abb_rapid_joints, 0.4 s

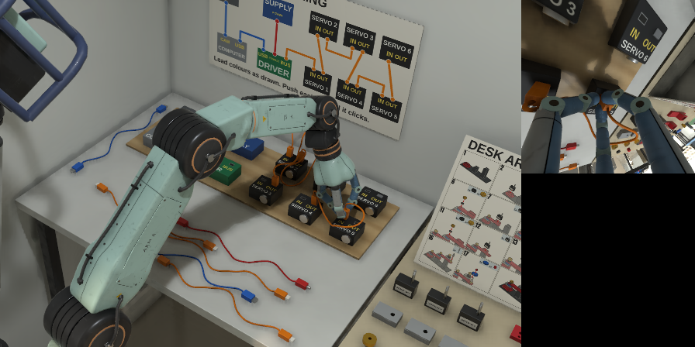R joints 12 23 73 -23 65 90, 565 -217 62, 3 -41 -91, -6 -91 41, 16, tips 0 -23 143, 10 -8 142, -10 -6 142. Torso joints 56. Base. Camera -564 -673 1152, 66 40 -64, 56 -83 5
MoveAbsJ [12.4,23.3,73.5,-22.8,64.9,90.3], vmax, fine, tool0;
g_MoveTo 15.9;
Set_thumb [0.0,-22.8,142.8];
Set_index [10.4,-8.0,142.5];
Set_middle [-10.5,-5.9,142.2];
Set_torso [56.0];
Set_base [0.0,0.0,0.0];

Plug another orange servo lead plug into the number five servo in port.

MoveAbsJ [13.5,24.4,72.8,-19.5,64.5,88.1], vmax, fine, tool0;
g_MoveTo 33.0;
Set_thumb [0.0,-22.6,144.4];
Set_index [-23.9,-10.8,118.6];
Set_middle [22.8,-11.0,117.7];
Set_base [0.0,-0.1,0.0];
